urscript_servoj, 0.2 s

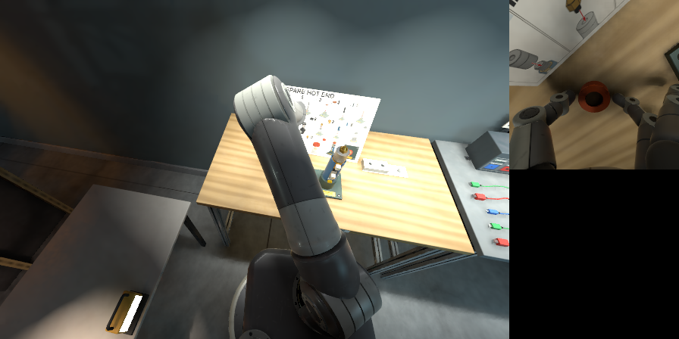R joints -35 52 -39 96 29 55 103, 636 66 824, 0 0 -100, -79 -62 0, 66, tips 0 -46 176, 30 124 158, 0 44 178, -30 124 158. Torso joints 747. Base. Head 4 55. Camera 12 162 1605, 58 4 -82, 7 -100 0
servoj([-0.6089, 0.9144, -0.6873, 1.6796, 0.4976, 0.9683, 1.7992])
rq_move(144)
set_thumb([0.000, -0.046, 0.176])
set_index([0.030, 0.124, 0.158])
set_middle([0.000, 0.044, 0.178])
set_ring([-0.030, 0.124, 0.158])
set_torso([0.747])
set_base([0.000, 0.000, 0.0000])
set_head([0.0728, 0.9553])

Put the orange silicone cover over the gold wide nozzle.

servoj([-0.6075, 0.9149, -0.6855, 1.6799, 0.5011, 0.9655, 1.7977])
rq_move(162)
set_thumb([0.000, -0.040, 0.176])
set_index([0.030, 0.125, 0.157])
set_middle([0.000, 0.038, 0.178])
set_ring([-0.030, 0.125, 0.157])
set_base([0.000, 0.000, -0.0001])
